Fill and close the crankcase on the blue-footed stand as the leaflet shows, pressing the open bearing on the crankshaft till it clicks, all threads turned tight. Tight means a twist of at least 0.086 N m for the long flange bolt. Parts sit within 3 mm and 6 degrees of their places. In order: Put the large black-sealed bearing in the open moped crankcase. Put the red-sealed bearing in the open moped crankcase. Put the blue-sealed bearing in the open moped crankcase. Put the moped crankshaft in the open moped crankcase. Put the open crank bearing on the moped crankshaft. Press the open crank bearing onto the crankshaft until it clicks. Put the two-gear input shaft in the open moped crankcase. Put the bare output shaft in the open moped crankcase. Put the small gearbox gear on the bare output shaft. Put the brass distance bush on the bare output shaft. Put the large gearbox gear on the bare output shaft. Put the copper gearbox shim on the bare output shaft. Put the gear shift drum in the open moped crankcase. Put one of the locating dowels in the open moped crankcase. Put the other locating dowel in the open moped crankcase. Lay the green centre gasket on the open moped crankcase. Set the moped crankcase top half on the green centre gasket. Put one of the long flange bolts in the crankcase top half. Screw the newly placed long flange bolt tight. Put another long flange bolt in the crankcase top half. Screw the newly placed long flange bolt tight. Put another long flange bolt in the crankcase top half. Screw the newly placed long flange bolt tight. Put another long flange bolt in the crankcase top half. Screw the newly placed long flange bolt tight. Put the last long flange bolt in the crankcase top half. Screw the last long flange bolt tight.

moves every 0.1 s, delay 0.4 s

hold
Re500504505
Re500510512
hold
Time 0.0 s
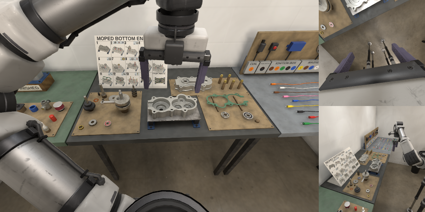C545 R508554321500600500599500489110e434533285

hold
Re501503503
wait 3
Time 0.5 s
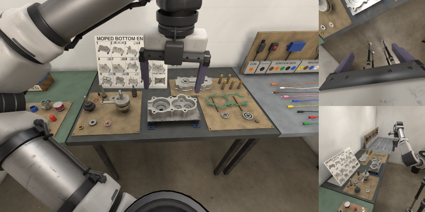C545 R508554321500600500599500489110e434536288

hold
B503497502
B510491505
B518483510
B526475514
B533469517
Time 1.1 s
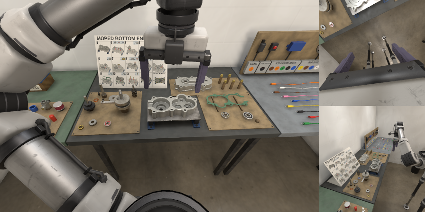C545 R508553321500600501599500489110e435536288

B538465520
B542462522
B544460524
B545459524
B544460523
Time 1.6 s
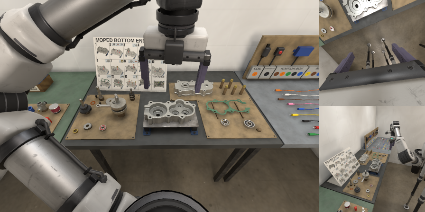C545 R508553321500600501599500489110e433536287

B542462522
B538465520
B533470517
B526476514
B518483510
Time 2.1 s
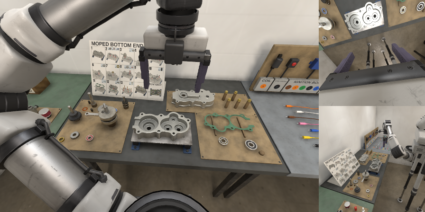C545 R508553321500600500599500489110e433536287

B510490506
hold
hold
hold
hold
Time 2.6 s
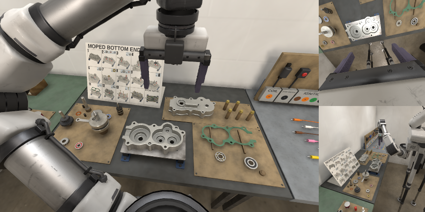C545 R508554321500600500599500489110e434536288

hold
hold
hold
R503494500500498500460
R506490499500496500460
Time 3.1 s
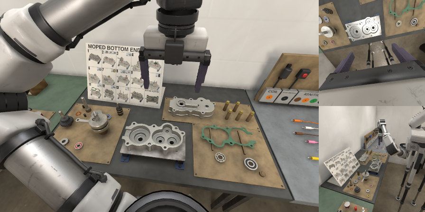C545 R508553321500600500599500489110e435536288

R514496497500494500460
R523509496500491500500
R533523495500488500460
R539532494500485500500e516495517
R542537493500483500500e519503529
R544539493500482500500e523513541
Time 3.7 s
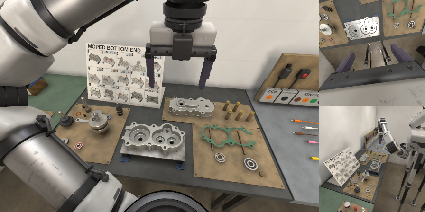C545 R512552320500600500600500496097e437533289

R544539493500482499500e528519546
R544538493500482499500e532519543
R543538493500482500500e535516539
R543538493500482500500e539517537
R544538493500482499500e540517534
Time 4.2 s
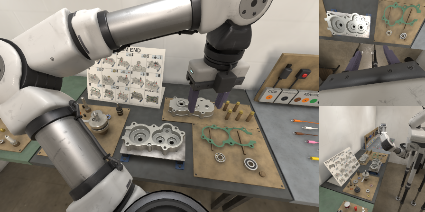C545 R533569317499600500597500524064e446532300

R544538493500482499500e542518531
R543537493501483500500e545516527
R543537493501483500500e545510521
R543538494500482499500e546515519
R543538494500482499500e546522519
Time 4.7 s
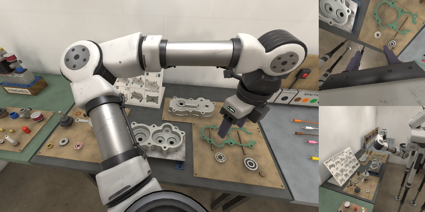C545 R556589314500600500585500553064e464541320

R541541494500482499500e545522515
R537542495500482499500e540518510
R527541496500484499500e531515506
R518537498500487500500
R509526500500492500500
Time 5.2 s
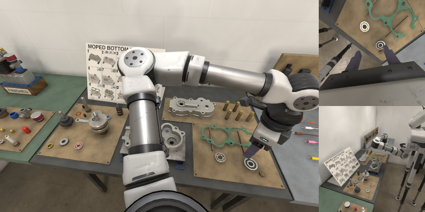C545 R578609311500600500564500577064e488549332

R503515500500496499500
R500506501
hold
hold
hold
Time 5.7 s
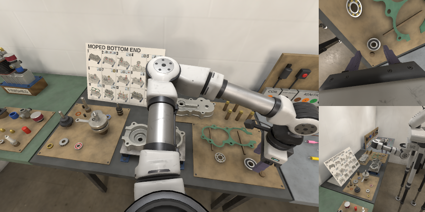C545 R589626309499600500546501589064e503557336

hold
R500507502
R501515503
R502520504
R502519503
R501514502
R500508500
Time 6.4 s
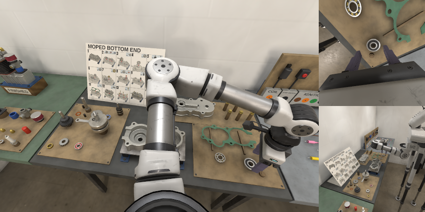C545 R589628310500600500545500589064e503558336

R500504500
hold
R500500500
R500500500501500500460
R500500500501500500460
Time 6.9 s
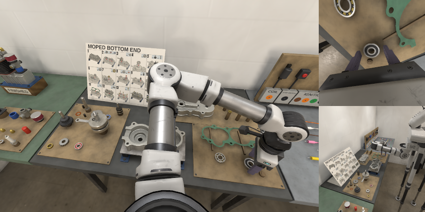C545 R589636311500600500545500589064e504562337

R500500500500500500460
hold
R500500500500500500460
R500500500500500500490
R500500500500500500490
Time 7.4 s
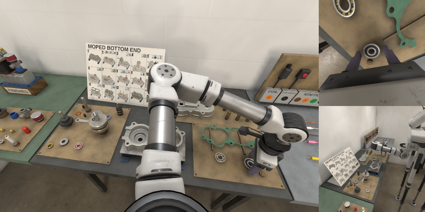C545 R589637311500600501545499589064e504562337

R500500500500500500490
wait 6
R500487500
R499474500
R494464501500499500500
R487462503500498500500
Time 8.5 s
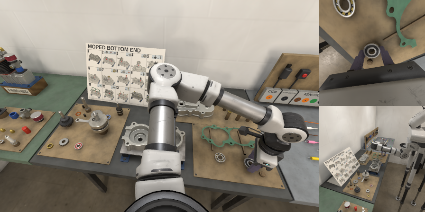C545 R589637311500600500545500589045e504562337

R474465506500496501500
R461472508500495501500
R450480510500495500500
R445486511499495500500
R444491512499495500500
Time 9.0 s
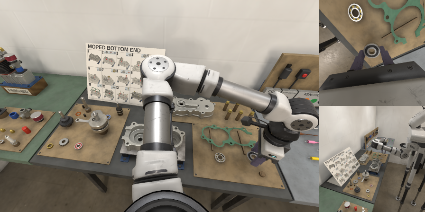C545 R586622312501600500543499590045e500555335

R443494511500495501500
R443495511500495501500
R443495511500495500500
R443495512500495500500e443512463
R443495512500495500500
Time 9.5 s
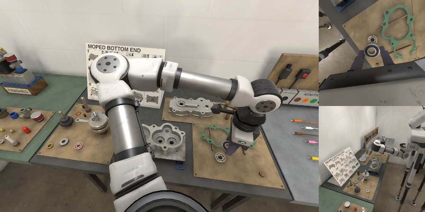C545 R559614317501600500535500594045e472551328

R444494512500495501500
R444494512500495501500
R443495512500495500500
R443495512500495500500
R443494512500495500500
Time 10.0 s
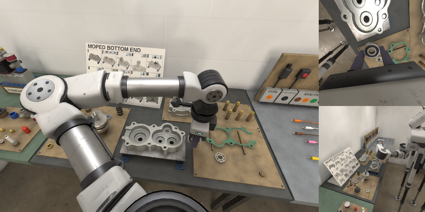C545 R529611322501600500526499596045e442555310

R444495512500495501500
R448499512500496501500
R454504510500496501500
R469512507500497500500
R483518504500498500500
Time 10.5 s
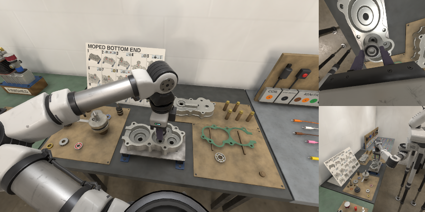C545 R500608328501600500518499598045e423561285

R494517502
R499512501
R501506500
hold
hold
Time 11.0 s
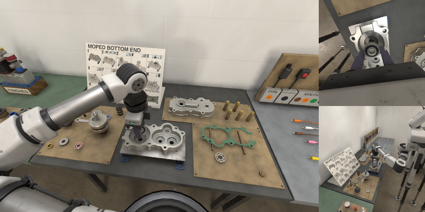C545 R482613331500600500512500599045e417567270

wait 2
R498499500
R496500500
R496503500
R498506500
R500509500
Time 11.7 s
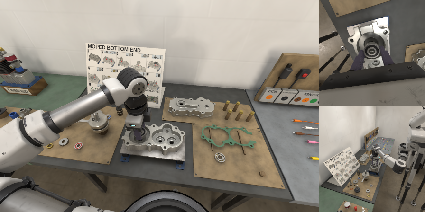C545 R482616332500600500513500599045e417568270

R500510500
R500509500
R500506499
R500505500
R500506500
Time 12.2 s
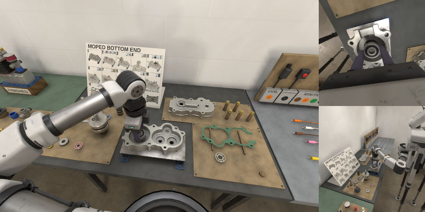C545 R481619332500600500513500599045e416570269

R500506500
R500505500
R500506500
R500507500
R500508500
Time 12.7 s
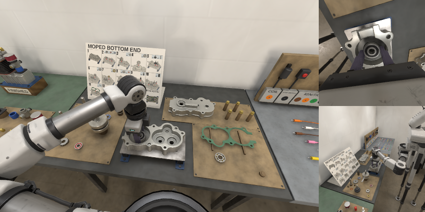C545 R481622332500600500512500599045e416572269

R500509500
hold
hold
R500506500500500500510
hold
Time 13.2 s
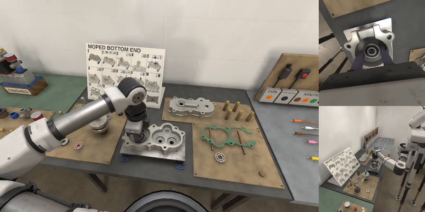C545 R481624332500600500512500599045e416572269

hold
hold
R500505498
R500501498
R500496498
R500493499
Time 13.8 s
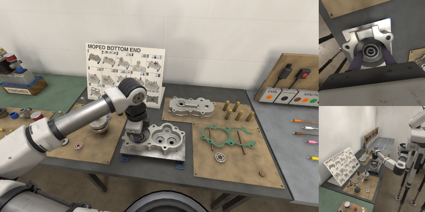C545 R481624332500600501512499599054e416573269

R500493499
R500496500
hold
hold
R500500500500500500471
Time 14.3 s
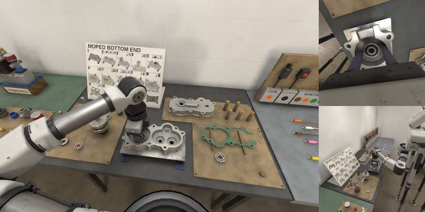C545 R481622332500600500512500599055e416572269

hold
hold
hold
hold
hold
R500501500
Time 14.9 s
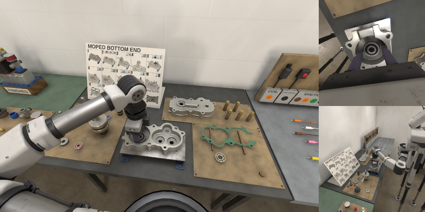C545 R481621332500600500512500599053e416571269

R500503500
R500505500
R500507500
R500507500
R500509499
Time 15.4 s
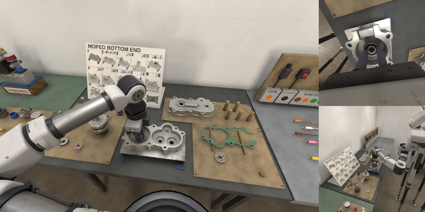C545 R481622332500600500512500599026e416571269

R500511500
R500512500
R500512500
R500514500
R500516500
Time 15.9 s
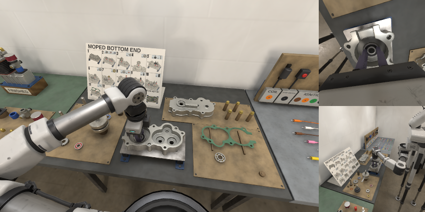C545 R481624332500600501512499599026e416572269

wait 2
R500504500
R500491500500499500523
R499474500
R497460499
R488463499500499500500
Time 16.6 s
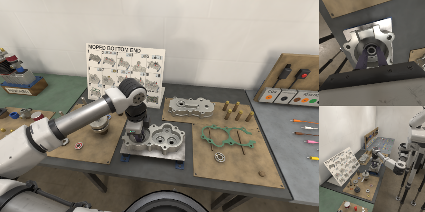C545 R481624332500600500512500599026e416573270

R477474500499498500500
R462485499499497500500e496485469
R450492498500497500500e496488461
R443498498500496500500e495499460
R442503499500496500500e496507466
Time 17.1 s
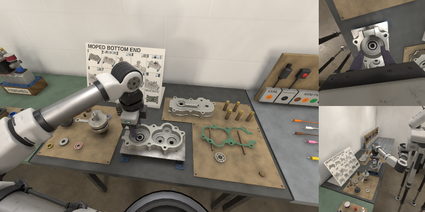C545 R478610331500600500511500599049e416566268

R442506499500496500500e498508472
R442506498500497500500e499509476
R442510498500496501500
R443514498500496501500
R447522499500496501500
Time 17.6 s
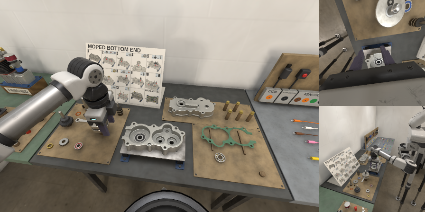C545 R452608330500600500504500600049e415564251

R454530499500497500500
R467535499501497501500
R481535500501497501500
R492526500
R497516500
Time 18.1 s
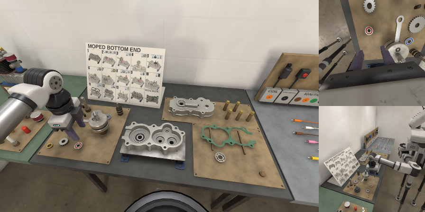C545 R423615329500600500498500600049e414569241

R500507500
hold
hold
hold
hold
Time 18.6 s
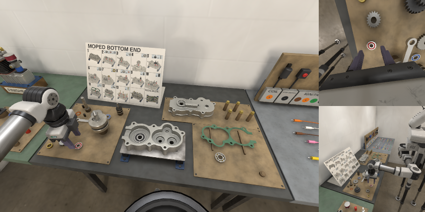C545 R415628328500600500495500600049e414576238

R500507500
R499514500
R499518499
R500517499
R500513500
R500509500
hold
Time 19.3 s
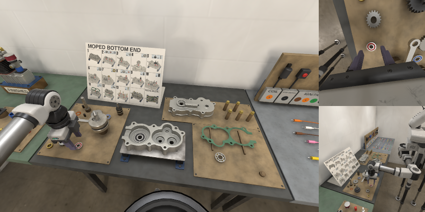C545 R415631328500600500495500600049e414578238

hold
hold
R500500500500500500460
R500500500500500500460
R500500500500500500460
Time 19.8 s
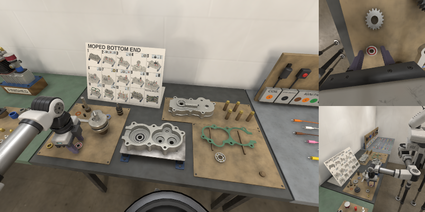C545 R415637328500600500495500600049e414581238

hold
R500500501500500500460
hold
R500500500
hold
hold
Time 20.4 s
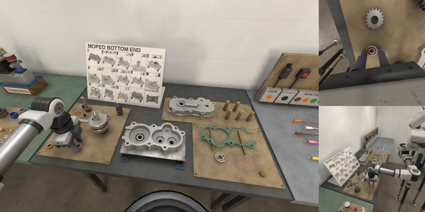C545 R415637328500600500495500600031e414581238

hold
R500488500
R501474500
R506461500500499500500
R513456500500498500500
R526459500499497500500e500482505
R539466500499497500500
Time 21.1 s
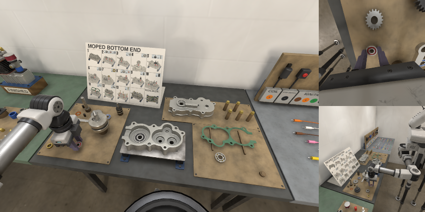C545 R415634328500600500495500600030e414580238

R549475500500497500500
R555483499500497499500
R558489499500497499500
R558493500500497500500
R559496500500497500500
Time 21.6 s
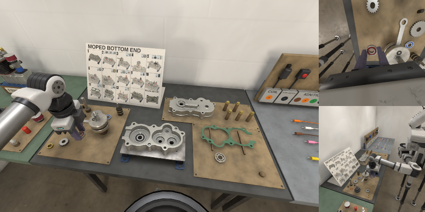C545 R428615328499600500491500600030e414571240

R559497500499497499500
R559497500499497499500
R559497500500497499500
R558497499500497500500
R557497499500497500500
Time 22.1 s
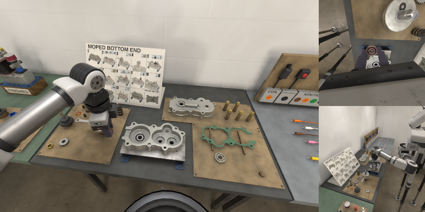C545 R457610329499600500485500599030e414565249

R556499500500497500500
R551503500500498499500
R537511500500498499500
R521518500
R508517500
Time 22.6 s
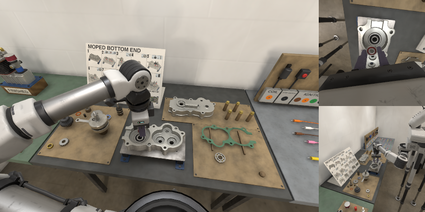C545 R488609329499600500480500598030e418557269

R502512500
R500506500
hold
hold
hold
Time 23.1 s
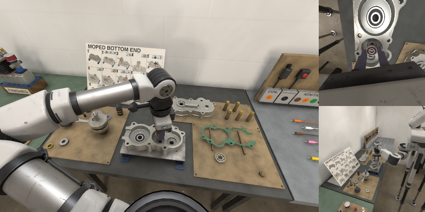C545 R501615329500600500478500597030e424555283

hold
R500503501
R501507501
R501511501
R501512500
R500510500
R500507499
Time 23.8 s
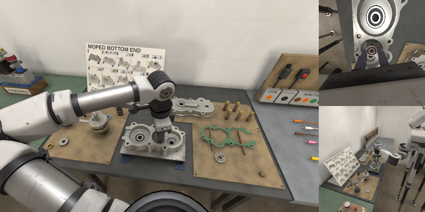C545 R501617329500600500478500597030e424556284

R500506499
R500506500
R500506500
R500506500
R500508501
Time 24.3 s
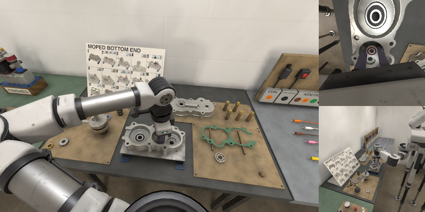C545 R502622329500600500478500597030e424559285

R500510501
hold
hold
hold
R500509500500500500510
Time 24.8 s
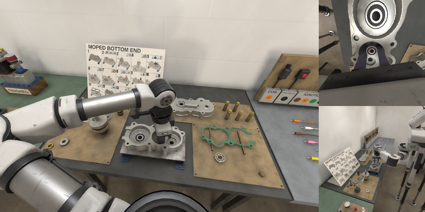C545 R502623330499600500478500597030e424559286

R500509500500500500507
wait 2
R500505501
hold
R500504501
R500501501
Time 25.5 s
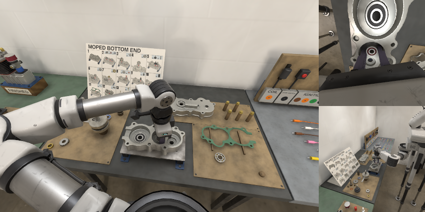C545 R502624329499600500477499597038e424560285

R500497501
R500493501
R500491500
R500493500
hold
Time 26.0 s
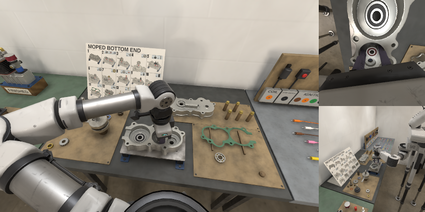C545 R502624329499600500477499597037e423560285

hold
R500500500500500500475
hold
hold
hold
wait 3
